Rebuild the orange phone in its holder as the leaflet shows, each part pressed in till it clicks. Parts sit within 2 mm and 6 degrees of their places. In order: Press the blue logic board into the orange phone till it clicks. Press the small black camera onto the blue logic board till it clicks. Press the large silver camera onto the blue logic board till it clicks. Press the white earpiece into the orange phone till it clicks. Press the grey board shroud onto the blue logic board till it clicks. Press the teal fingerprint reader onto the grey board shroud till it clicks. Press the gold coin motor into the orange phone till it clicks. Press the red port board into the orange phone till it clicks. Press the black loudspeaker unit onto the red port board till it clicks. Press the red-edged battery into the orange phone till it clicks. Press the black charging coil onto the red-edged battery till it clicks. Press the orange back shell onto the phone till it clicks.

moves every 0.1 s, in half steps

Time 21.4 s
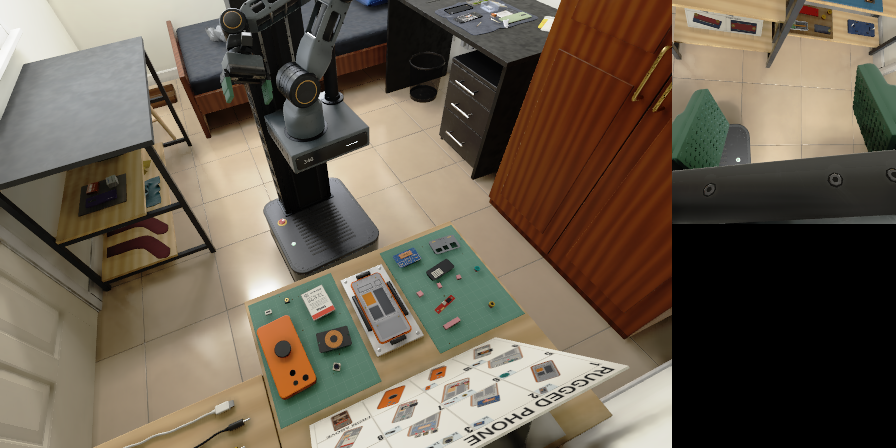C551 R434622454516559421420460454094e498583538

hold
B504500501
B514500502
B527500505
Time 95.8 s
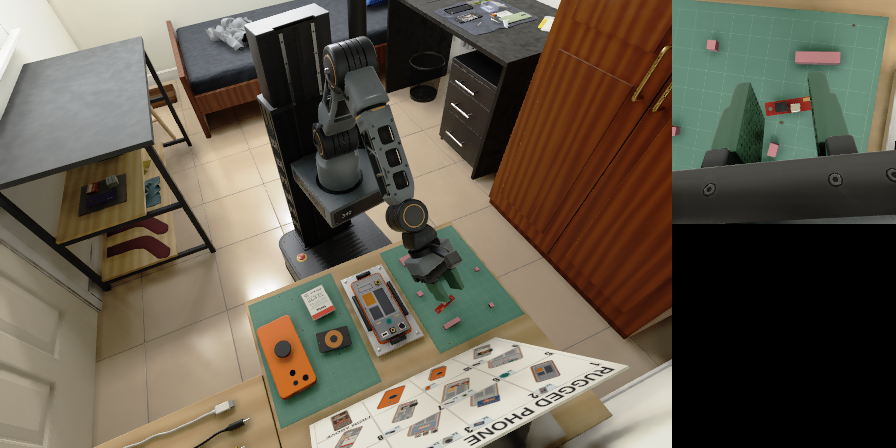C551 R549677338546568443422499437035e501592429

hold
hold
hold
hold
R502510499500500500497
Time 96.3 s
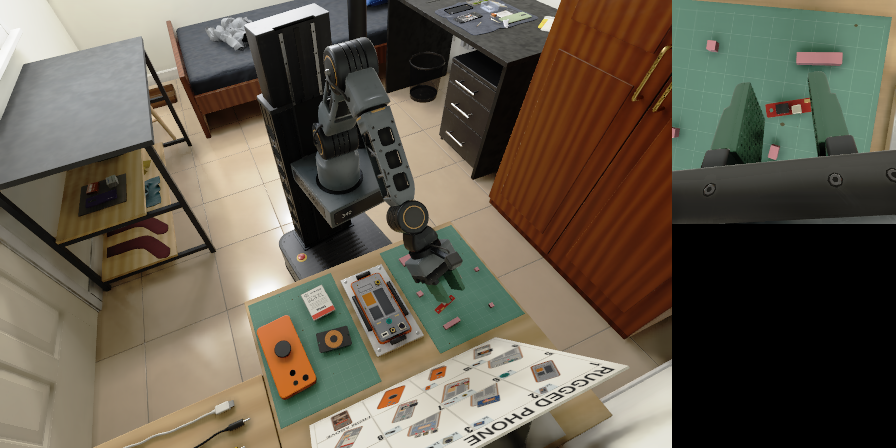C551 R550678338546568443422500437035e501592429

R504522499
R506528498500498500500
R504528499
R502522499
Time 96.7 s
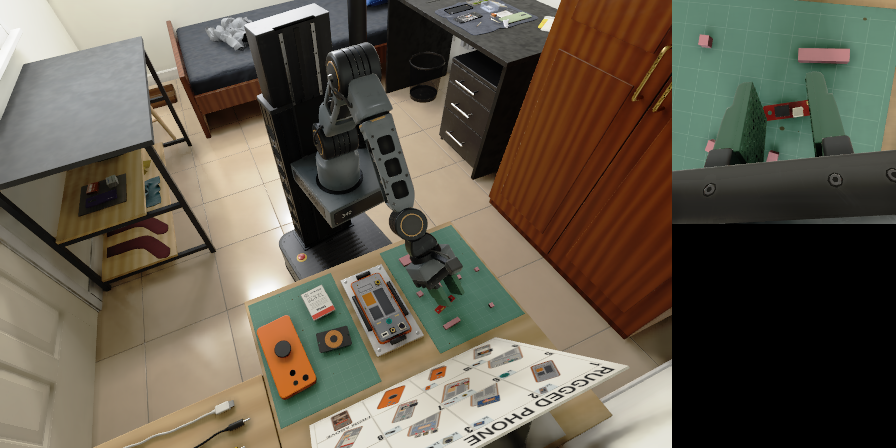C551 R551683337547568443423500437032e503594426

R500518500
hold
hold
R500500500
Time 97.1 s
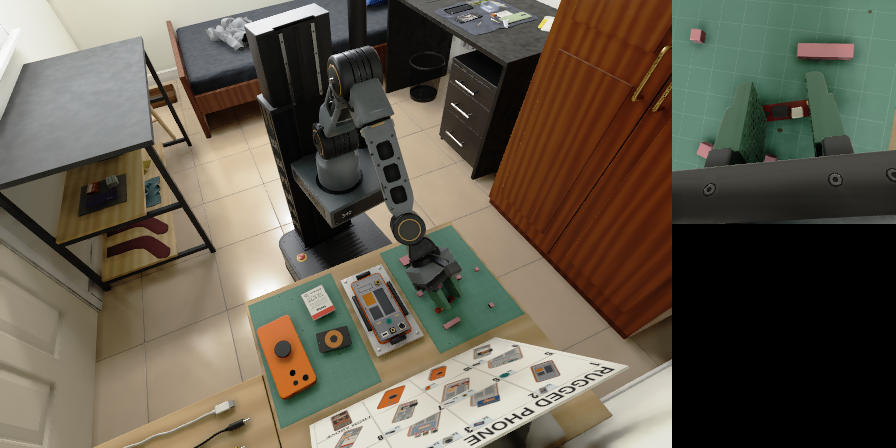C551 R551685337547568443423500436032e503595425

R500500500499500498468
hold
hold
hold
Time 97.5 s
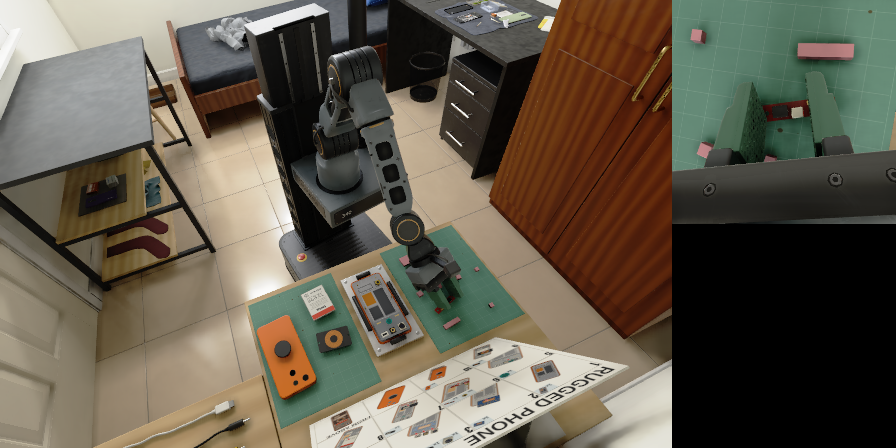C551 R551685337547567443423500436029e503595425

hold
hold
hold
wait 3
R498478501
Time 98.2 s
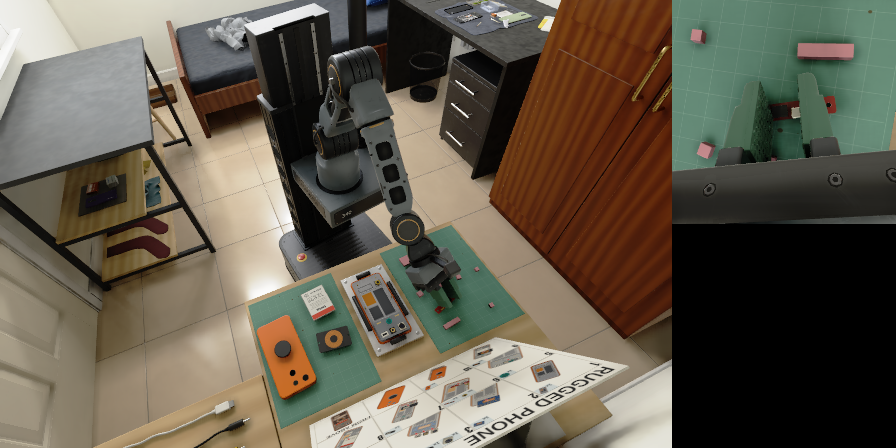C551 R551685337547567443423500436022e503595425

R489456504501504502500
R458454513501510502500
R426470523500514500500
R401486531500520500500
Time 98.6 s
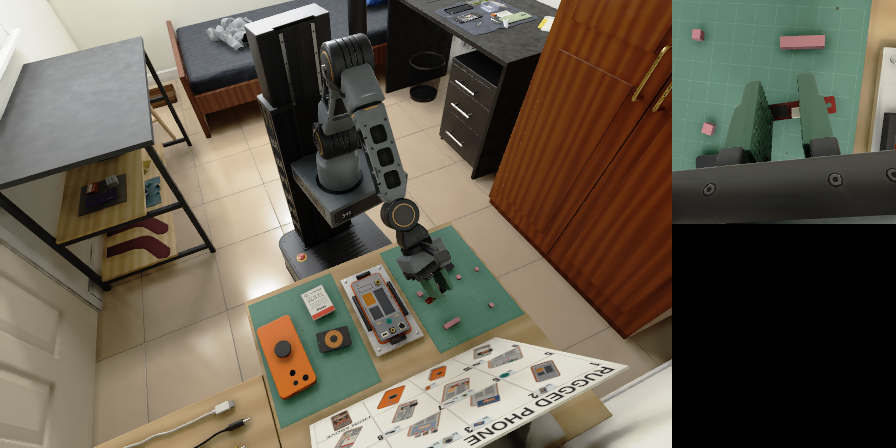C551 R543677340543567440419500441022e499590432

R391494534500524500500
R389500535500526500500
R391504534501524502500
R401506533501520502500
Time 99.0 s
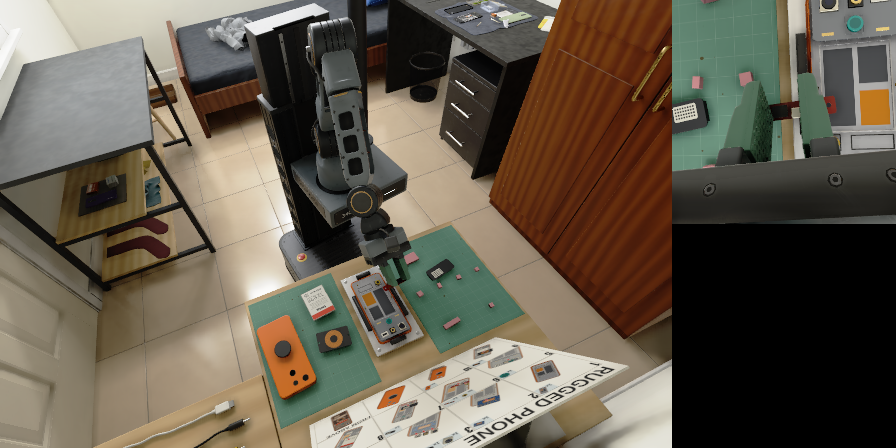C551 R520676347533567433410500456022e491586442

R415510529501514502500
R443518518
R471524509
R490518503
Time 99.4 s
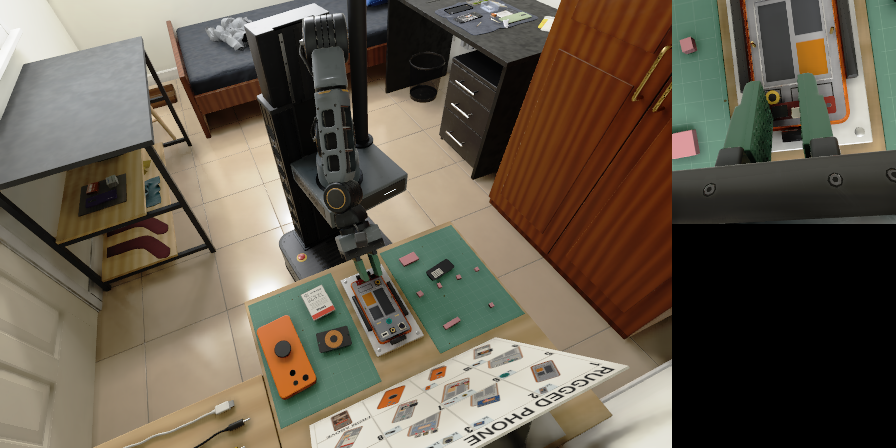C551 R507679351528567432408499461022e489585445

R496508501
hold
hold
hold
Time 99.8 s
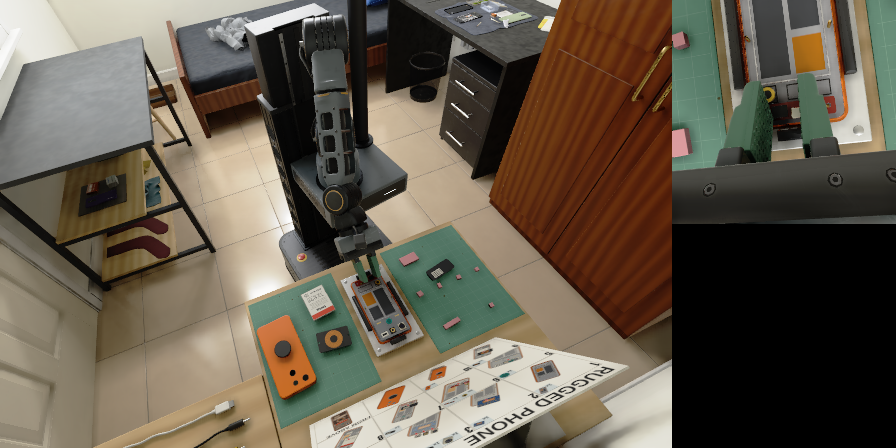C551 R507680352528567432408499462022e489585444

R500504500499502498500
R500508500
R500510500
R500510500
